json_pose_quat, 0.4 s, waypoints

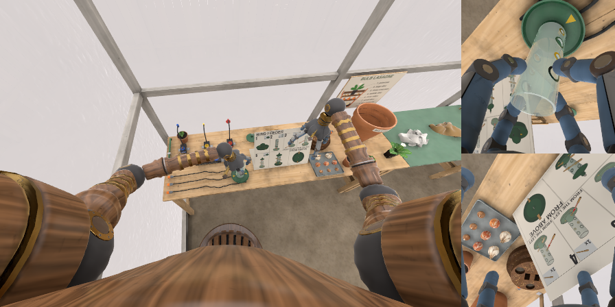R 675 -455 284, 1 2 -100, 100 8 1, 195, tips 0 -110 179, 109 0 179, 0 109 179, -109 0 179. L 559 -48 161, 18 -33 -93, -26 89 -37, 62, tips 0 40 179, 36 1 184, 0 -42 180, -36 0 184. Base. Camera 106 0 1061, 52 2 -85, 3 -100 0
{"right": {"position": [0.675, -0.455, 0.284], "rotation": [0.002, -0.676, -0.736, -0.009], "gripper": 0.195, "thumb": [0.000, -0.110, 0.179], "index": [0.109, 0.000, 0.179], "middle": [0.000, 0.109, 0.179], "ring": [-0.109, 0.000, 0.179]}, "left": {"position": [0.559, -0.048, 0.161], "rotation": [0.063, -0.147, 0.970, -0.181], "gripper": 0.062, "thumb": [0.000, 0.040, 0.179], "index": [0.036, 0.001, 0.184], "middle": [0.000, -0.042, 0.180], "ring": [-0.036, 0.000, 0.184]}, "base": [0.000, 0.000, 0.000]}

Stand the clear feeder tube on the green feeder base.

{"right": {"position": [0.675, -0.455, 0.283]}, "left": {"position": [0.559, -0.048, 0.157], "rotation": [0.064, -0.147, 0.970, -0.181], "gripper": 0.061, "index": [0.021, 0.000, 0.179], "middle": [-0.001, -0.042, 0.180], "ring": [-0.021, -0.001, 0.179]}}
